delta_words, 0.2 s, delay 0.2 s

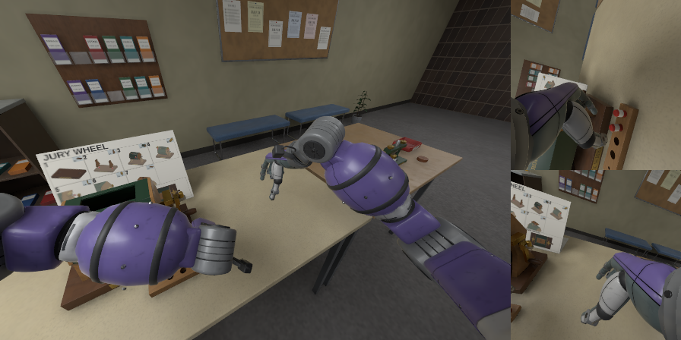R 35 328 389, -25 97 -7, -28 0 96, 48, tips 15 4 125, 15 91 125, 6 44 74, -10 41 66. L -163 454 265, -52 85 -3, 5 -1 -100, 27, tips 16 -18 124, 15 -77 125, 6 -43 74, -10 -40 66. Base. Head -15 35. Camera 1349, 0 58 82, 100 0 0

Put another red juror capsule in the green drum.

R left 1 tipaway 0 close 1t500500500i500500500m500500500r500500499 L down 2 ccw 1 tipleft 1t500500500i500500500m500500500r500500500 B500500500
